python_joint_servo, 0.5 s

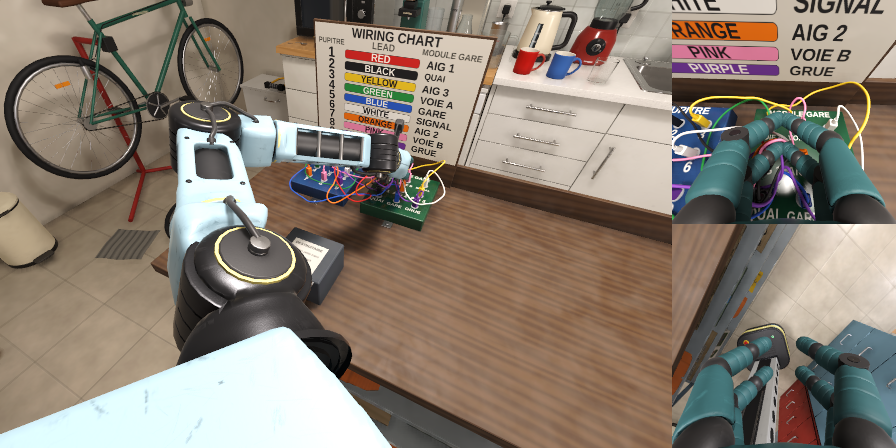R joints 117 72 -101 119 -76 99 -29, 396 -285 195, 0 0 -100, -23 -97 0, 25, tips 19 -20 131, 19 20 131, -19 20 131, -19 -20 131. L joints 66 96 -83 101 -146 46 -13, 499 627 99, 60 53 -60, 66 -75 0, 0, tips 18 3 132, 19 -6 133, -19 -6 132, -19 4 131. Torso joints 679. Base. Head 66 44. Camera 85 76 534, 29 66 -69, 92 -40 0
right.servo_j([2.039, 1.256, -1.762, 2.081, -1.322, 1.720, -0.510])
right.gripper.move(0.025)
right.move_thumb(0.019, -0.020, 0.131)
right.move_index(0.019, 0.020, 0.131)
right.move_middle(-0.019, 0.020, 0.131)
right.move_ring(-0.019, -0.020, 0.131)
left.servo_j([1.157, 1.667, -1.450, 1.766, -2.547, 0.809, -0.218])
left.gripper.move(0.000)
left.move_thumb(0.018, 0.003, 0.132)
left.move_index(0.019, -0.006, 0.133)
left.move_middle(-0.019, -0.006, 0.132)
left.move_ring(-0.019, 0.004, 0.131)
torso.move(0.679)
base.move(0.000, 0.000, 0.000)
head.move(1.156, 0.760)

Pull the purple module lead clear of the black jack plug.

right.move_thumb(0.019, -0.021, 0.131)
right.move_index(0.019, 0.021, 0.130)
right.move_middle(-0.019, 0.021, 0.131)
right.move_ring(-0.019, -0.021, 0.131)
left.servo_j([1.134, 1.835, -1.456, 1.923, -2.495, 0.628, -0.343])
left.move_thumb(0.018, -0.024, 0.114)
left.move_index(0.019, 0.033, 0.103)
left.move_middle(-0.019, 0.030, 0.104)
left.move_ring(-0.019, -0.032, 0.104)
head.move(1.154, 0.760)
